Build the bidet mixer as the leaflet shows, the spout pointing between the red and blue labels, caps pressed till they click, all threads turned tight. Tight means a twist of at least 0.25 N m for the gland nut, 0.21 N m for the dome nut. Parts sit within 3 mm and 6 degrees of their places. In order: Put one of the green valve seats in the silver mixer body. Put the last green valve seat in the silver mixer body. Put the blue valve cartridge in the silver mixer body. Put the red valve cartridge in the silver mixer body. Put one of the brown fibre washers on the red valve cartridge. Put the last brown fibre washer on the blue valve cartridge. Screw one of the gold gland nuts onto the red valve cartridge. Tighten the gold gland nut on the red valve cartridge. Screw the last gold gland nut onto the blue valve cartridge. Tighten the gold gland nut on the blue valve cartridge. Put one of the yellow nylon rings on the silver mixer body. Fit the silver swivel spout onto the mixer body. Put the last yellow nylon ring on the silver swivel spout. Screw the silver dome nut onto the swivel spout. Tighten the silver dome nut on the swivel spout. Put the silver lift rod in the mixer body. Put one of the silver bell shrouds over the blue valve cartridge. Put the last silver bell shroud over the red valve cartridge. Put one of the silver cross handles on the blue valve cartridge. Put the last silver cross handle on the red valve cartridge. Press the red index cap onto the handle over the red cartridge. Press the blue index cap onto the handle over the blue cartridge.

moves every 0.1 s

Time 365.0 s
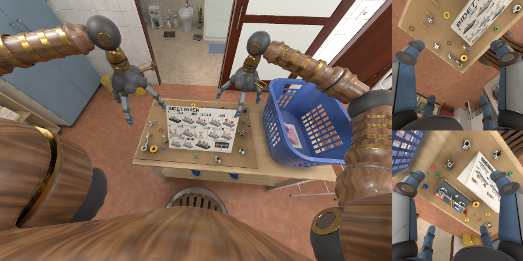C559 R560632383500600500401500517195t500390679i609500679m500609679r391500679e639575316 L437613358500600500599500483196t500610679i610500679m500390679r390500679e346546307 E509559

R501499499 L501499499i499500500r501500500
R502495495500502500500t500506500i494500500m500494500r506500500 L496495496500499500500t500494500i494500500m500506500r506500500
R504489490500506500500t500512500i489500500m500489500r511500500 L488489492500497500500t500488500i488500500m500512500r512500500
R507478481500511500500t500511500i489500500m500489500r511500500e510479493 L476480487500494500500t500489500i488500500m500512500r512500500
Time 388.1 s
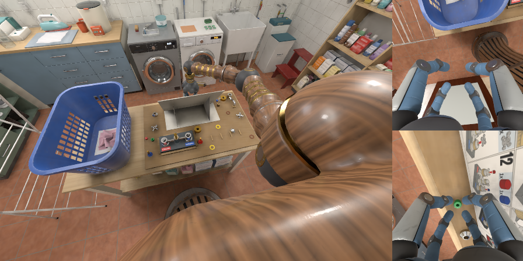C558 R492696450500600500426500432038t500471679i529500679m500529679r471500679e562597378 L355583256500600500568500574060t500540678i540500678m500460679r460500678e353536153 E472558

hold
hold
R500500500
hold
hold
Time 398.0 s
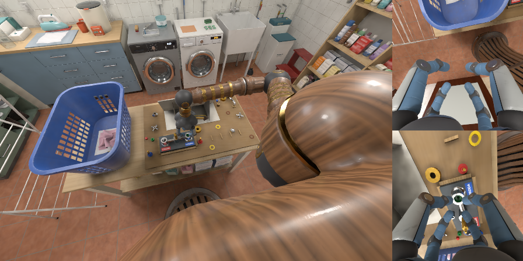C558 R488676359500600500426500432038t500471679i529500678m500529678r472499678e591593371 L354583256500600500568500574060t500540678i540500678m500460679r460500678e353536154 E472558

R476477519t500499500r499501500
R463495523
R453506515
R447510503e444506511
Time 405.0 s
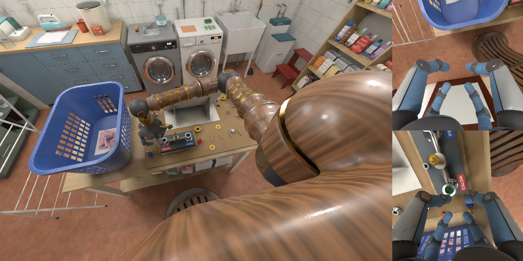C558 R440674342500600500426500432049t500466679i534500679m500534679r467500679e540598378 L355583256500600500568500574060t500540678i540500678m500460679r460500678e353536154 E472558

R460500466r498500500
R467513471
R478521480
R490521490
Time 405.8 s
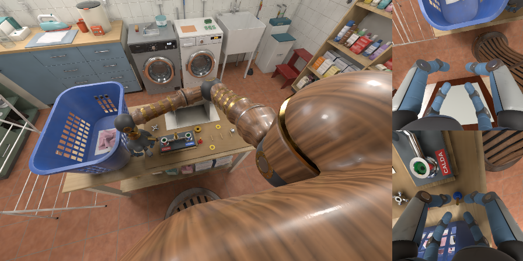C558 R426684331500600500426500432049t500466679i534500679m500535679r465500679e522604372 L355583256500600500568500574060t500540678i540500678m500460679r460500678e353536154 E472558

hold
R501507500t500503500i497500500m500497500r502500500
R502515500t500505500i495500500m500495500r504500500
R502518499r504500500
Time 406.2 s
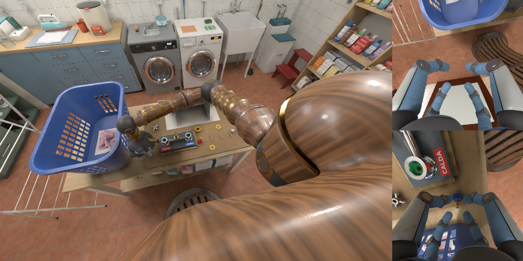C558 R427687331500600500426500432045t500468679i532500679m500533679r467500679e522606371 L355583256500600500568500574060t500540678i540500678m500460679r460500678e353536154 E472558

R501519500t500505500i495500500m500495500r505500500
R501519500t500505500i495500500m500495500r505500500
R501517499t500505500i495500500m500495500r505500500
R501512500t500505500i495500500m500495500r505500500
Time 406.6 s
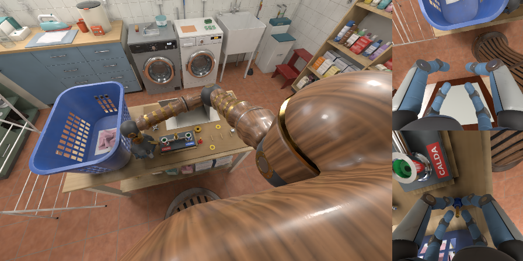C558 R426697331500600500426500432032t500475679i526500679m500526679r473500679e522610369 L355583256500600500568500574060t500540678i540500678m500460679r460500678e353536154 E472558

R502508500t500505500i495500500m500495500r505500500
Rt500505500i495500500m500495500r505500500
Rt500505500i494500500m500495500r505500500
Rt500505500i494500500m500494500r505500500
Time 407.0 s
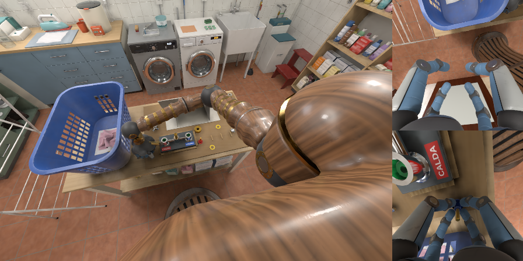C558 R427698331500600500426500432020t500481679i520500679m500521679r478500679e523611369 L355583256500600500568500574060t500540678i540500678m500460679r460500678e353536154 E472558

Rt500505500i494500500m500494500r505500500
Rt500505500i494500500m500494500r505500500
Rt500501500i494500500m500499500r506500500
Rt500502499i497500498m500497498r502500499
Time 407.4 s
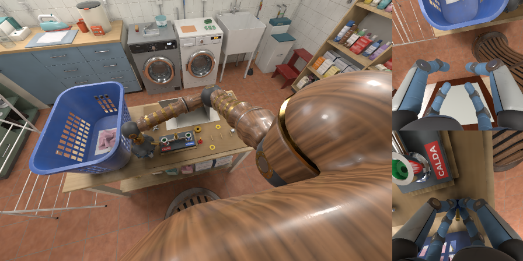C558 R427698331500600500426500432015t500483680i516500681m500518680r482500680e523611369 L355583256500600500568500574060t500540678i540500678m500460679r460500678e353536154 E472558

Rt500505497i493500496m500492496r506500497
R501499500t500508496i489500493m500487494r510500494
R501496500t500510495i486500492m500485492r513500493e497495502
R503488500
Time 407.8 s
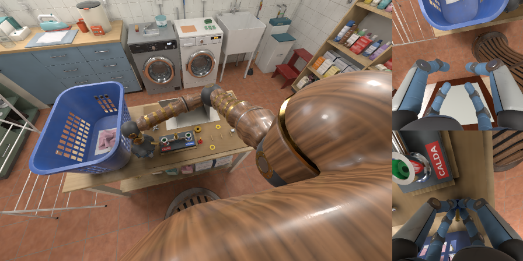C558 R427697331500600500426500432012t500485679i515500679m500517680r483500679e522610369 L355583256500600500568500574060t500540678i540500678m500460679r460500678e353536154 E472558

R507480500
R521473503
R536470506r512500493
R547472510e542485514
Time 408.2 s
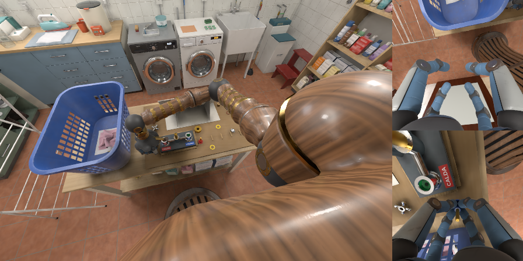C558 R438685333499600500426500432012t500485679i515500679m500517679r483500679e531606373 L355583256500600500568500574060t500540678i540500678m500460679r460500678e353536154 E472558

R554476511e549485512
R557480511e553488508
R556482511e555486506
R556483513
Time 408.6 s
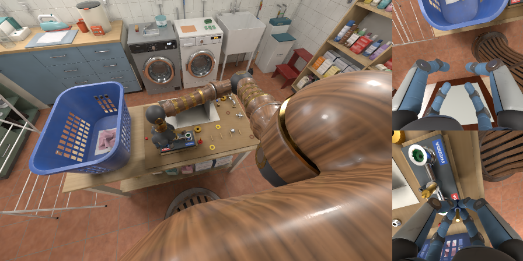C558 R462676338499600500426499432012t500485679i515500679m500517679r483500679e555600377 L355583256500600500568500574060t500540678i540500678m500460679r460500678e353536154 E472558

R556483516
R553483521
R548484527
R536489531
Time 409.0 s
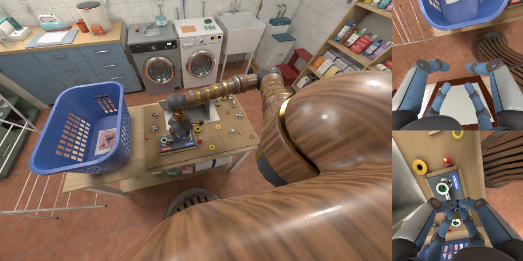C558 R483669348499600500426499432012t500485679i515500679m500517679r483500679e582592375 L354583256500600500568500574060t500540678i540500678m500460679r460500678e353536154 E472558

R523495531e527485495
R513505525e514492497
R508513517
R505515508t500507496i491499495m501490495r508501495
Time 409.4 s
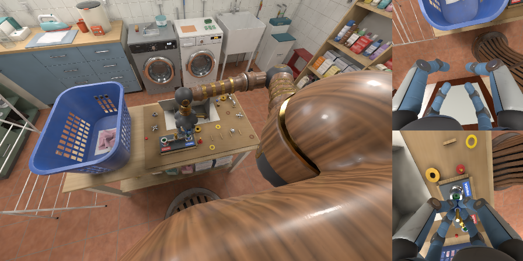C558 R489673358500600499426500432012t500485679i515500679m500517679r483500679e591589372 L354583256500600500568500574060t500540678i540500678m500460679r460500678e353536154 E472558

R503513503i490499495r510501495
R501510500i491499495r509501495
R501508499
hold
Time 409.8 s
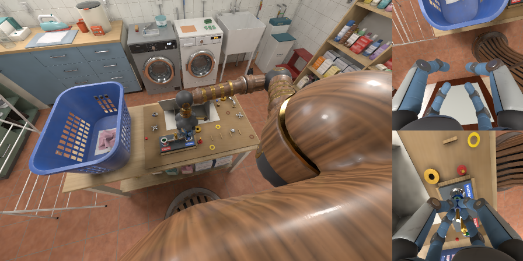C558 R489677358500600500426500432013t500484679i516500679m500517680r483500679e591592372 L354583256500600500568500574060t500540678i540500678m500460679r460500678e353536154 E472558

R501501500
hold
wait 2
R502501499
R502502500
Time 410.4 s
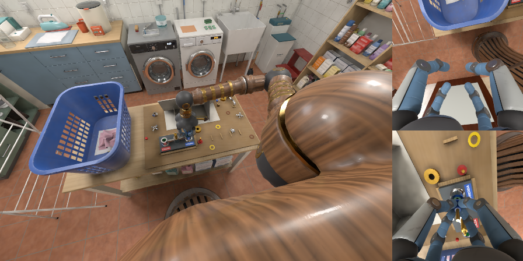C558 R489678358500600500426500432013t500484679i516500679m500517680r483500679e591592372 L354583256500600500568500574060t500540678i540500678m500460679r460500678e353536154 E472558

R502503500
R501504499
R501505499
R501505499
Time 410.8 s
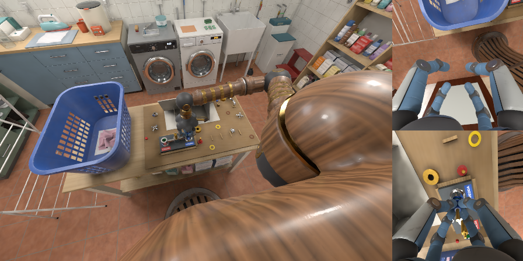C558 R489680359500600500426500432013t500484679i516500679m500517680r483500679e591593371 L354583256500600500568500574060t500540678i540500678m500460679r460500678e353536154 E472558

R501504500
R501504500m500490495r508500496
R502505499
R502504499
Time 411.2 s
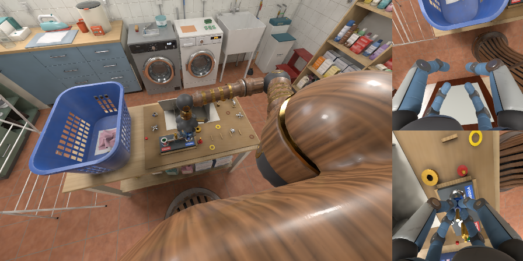C558 R489682359500600500426500432013t500484679i516500679m500517680r483500679e591595371 L354583256500600500568500574060t500540678i540500678m500460679r460500678e353536154 E472558

R501502500
Ri491500495r509500495
Rt500508496i489500495m500489494r510500495
Rt500509495i488500494m500487493r512500494
Rt500507496i491500495m500490495r509500495
Rt500502499i497500499m500497499r503500499
R501502500t500499500i501500500m500501500r499500500
Rt500499500i502500500m500502500r498500500
R501501500t500498500i502500500m500502500r498500500
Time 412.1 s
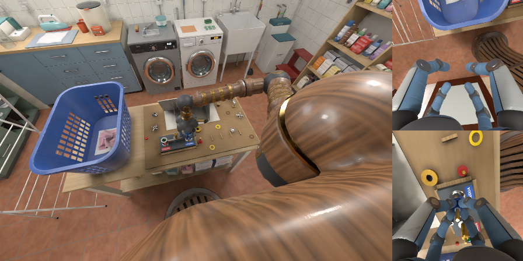C558 R489682359500600500426500432015t500483679i516500679m500517679r481500679e591595371 L354583256500600500568500574060t500540678i540500678m500460679r460500678e352536154 E472558

R501499500t500498500i503500500m500503500r497500500
R501496500t500494500i507500500m500507500r494500500
R501487499i507500500
R501478499i505500500m500504500r497500500
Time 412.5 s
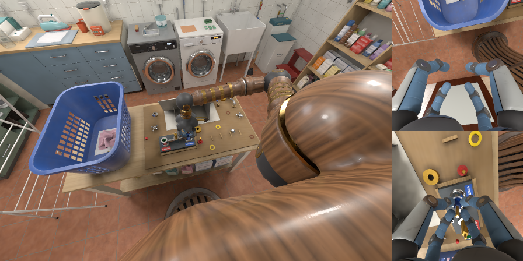C558 R489679358500600500426500432027t500477679i523500679m500523679r476500679e591594371 L354583256500600500568500574060t500540678i540500678m500460679r460500678e353536154 E472558

R502467499
R505461499500499500500e503476505
R517472496500494500500
R531490493500490500500
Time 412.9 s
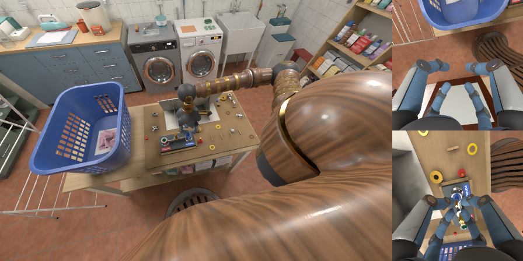C558 R494666357500600501431500428028t500476679i524500679m500524679r476500679e595585372 L355583256500600500568500574060t500540678i540500678m500460679r460500678e353536154 E472558

R541509491500487500500
R543523490500485500500
R531532492499488500500
R516534496499493500500
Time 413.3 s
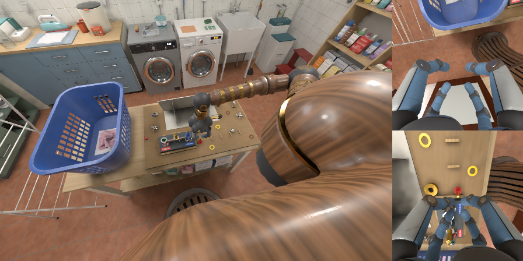C558 R508677354499600500446499416028t500476679i524500679m500524679r476500679e609585364 L354583256500600500568500574060t500540678i540500678m500460679r460500678e352536154 E472558

R506528499
R502518499
R501508499
hold
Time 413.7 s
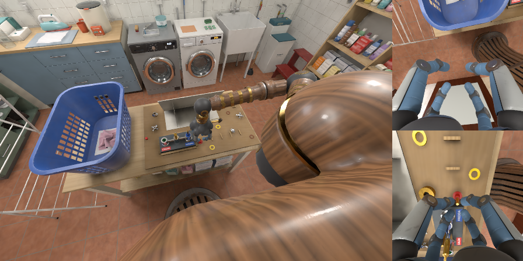C558 R509684354500600500447499415028t500476679i524500679m500524679r476500679e611589362 L354583256500600500568500574060t500540678i540500678m500460679r460500678e352536154 E472558

hold
hold
R501507500
R500515500
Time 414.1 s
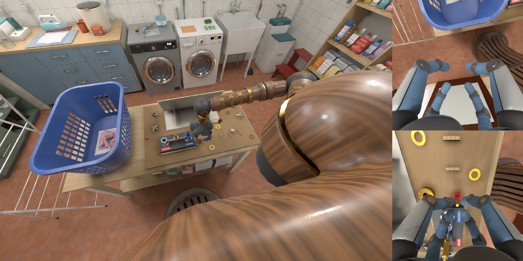C558 R509685354500600500447500415028t500476679i524500679m500524679r476500679e610590362 L354583256500600500568500574060t500540678i540500678m500460679r460500678e352536154 E472558

R500519499
R501520499501500500500
R501519499
R501516500
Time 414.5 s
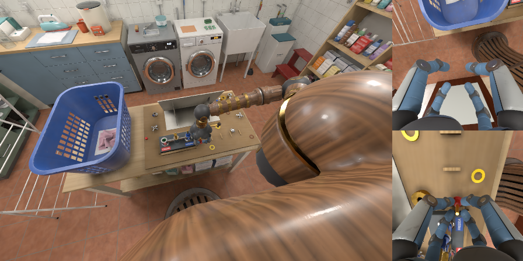C558 R509695354500600500447500415028t500476679i524500679m500524679r476500679e609595361 L354583256500600500568500574060t500540678i540500678m500460679r460500678e352536154 E472558

R501512500
R501508499
R501504499
hold
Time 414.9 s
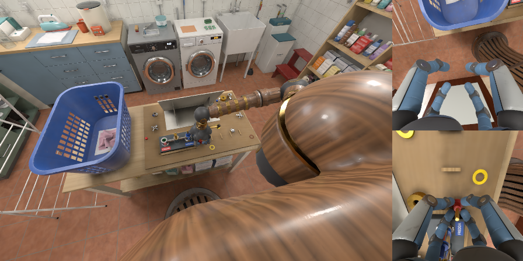C558 R509698354500600500447500415028t500476679i524500679m500524679r476500679e609597360 L354583256500600500568500574060t500540678i540500678m500460679r460500678e352536154 E472558

hold
Rt500504500i497500500m500497500r503500500
Rt500506500i494500500m500495500r505500500
Rt500506500m500494500r505500500
Rt500506500i494500500m500494500r505500500
Rt500506500i494500500m500494500r506500500
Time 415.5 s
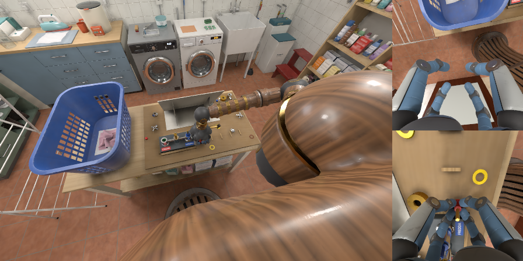C558 R509698354500600500447500415016t500483680i519500679m500519679r481500679e609597360 L354583256500600500568500574060t500540678i540500678m500460679r460500678e352536154 E472558

Rt500504499i494500499m500494499
Ri498500499m500497499r502500499
Rt500506496i494500496m500493495r506500496
Rt500509495i489500494m500488493r510500494
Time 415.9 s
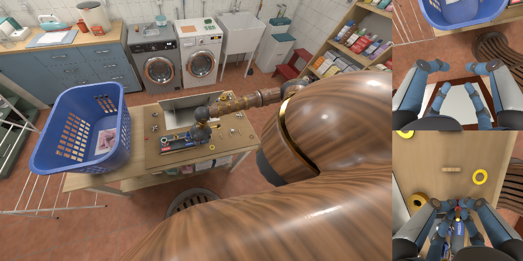C558 R509698354500600500447500415013t500484680i517500680m500518680r483500679e609597360 L354583256500600500568500574060t500540678i540500678m500460679r460500678e352536154 E472558

Rt500511494i486500492m500485492r513500493
Rt500510495i487500493
R501498500
R501495500m500486493
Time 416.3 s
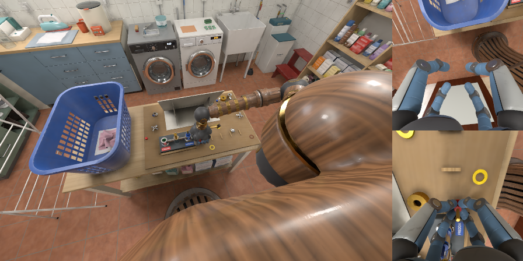C558 R509698354500600500447500415012t500485679i516500679m500517679r483500679e609597360 L354583256500600500568500574060t500540678i540500678m500460679r460500678e352536154 E472558

R501488499
R501478499
R498462498
R494449496
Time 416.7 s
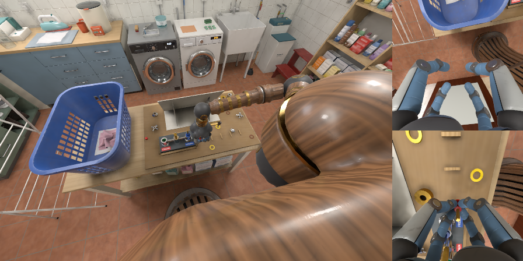C558 R509688354500600501447500415012t500485679i516500679m500517680r483500679e610592361 L354583256500600500568500574060t500540678i540500678m500460679r460500678e352536154 E472558

R486445492
R477449487e474478521
R463465481
R451483478
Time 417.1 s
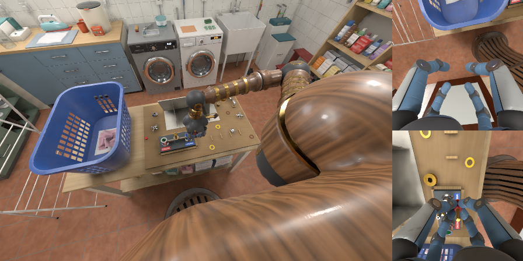C558 R498666348500600501447501415012t500485679i516500679m500517680r483500679e599583370 L354583256500600500568500574060t500540678i540500678m500460679r460500678e352536154 E472558

R443495481
R441500488
R441502497
R443502507e441504509
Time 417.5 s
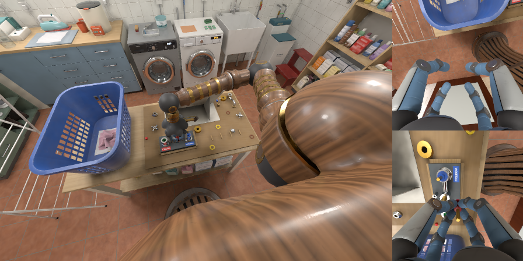C558 R472666343501600500447501415012t500485679i516500679m500517680r483500679e569589379 L354583256500600500568500574060t500540678i540500678m500460679r460500678e353536154 E472558

R450504512e452502505
R460508512e464503502
R472512510
R482515508
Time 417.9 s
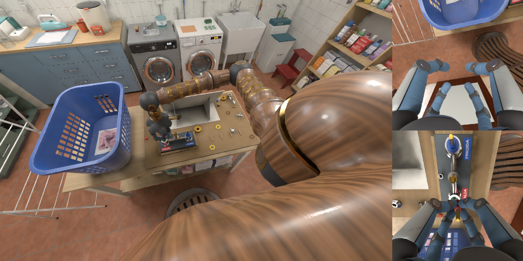C558 R453670348501600500447500415012t500485679i516500679m500517680r483500679e552590380 L355583256500600500568500574060t500540678i540500678m500460679r460500678e353536154 E472558

R491515504
R497514501
R500511501
R501508500
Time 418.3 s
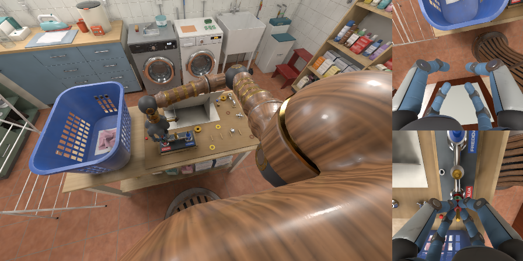C558 R450676350500600500447500415012t500485679i516500679m500517680r483500679e549594379 L355583256500600500568500574060t500540678i540500678m500460679r460500678e353536154 E472558

R502504500
hold
Rm501486492r512501494
hold
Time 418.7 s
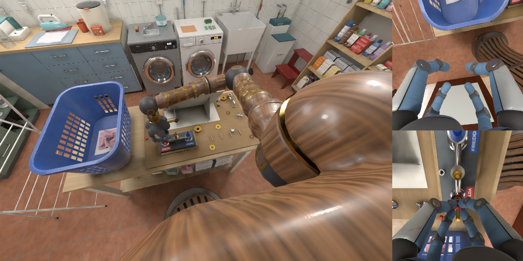C558 R450677350500600500447500415012t500485679i516500679m500517680r483500679e549594379 L355583256500600500568500574060t500540678i540500678m500460679r460500678e353536154 E472558

hold
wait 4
R502500500
R502501500
R502503500
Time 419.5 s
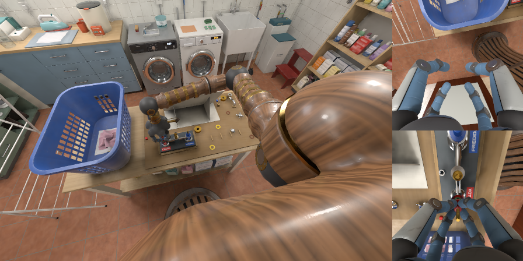C558 R450678350500600500447500415012t500485679i516500679m500517679r484500679e550595379 L355583256500600500568500574060t500540678i540500678m500460679r460500678e353536154 E472558

R502504500
R501504500
R501504500
R501505499
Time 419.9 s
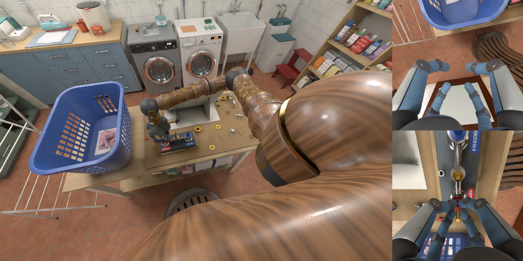C558 R450680350500600500447500415012t500485679i516500679m500517679r484500679e550596379 L355583256500600500568500574060t500540678i540500678m500460679r460500678e353536154 E472558

R502505499
R502504500
R501504500
R501503500
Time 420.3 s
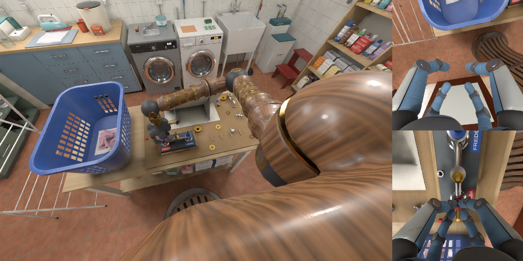C558 R450682350500600500447500415012t500485679i516500679m500517679r484500679e550597378 L355583256500600500568500574060t500540678i540500678m500460679r460500678e353536154 E472558

hold
R502499499
hold
R501500500
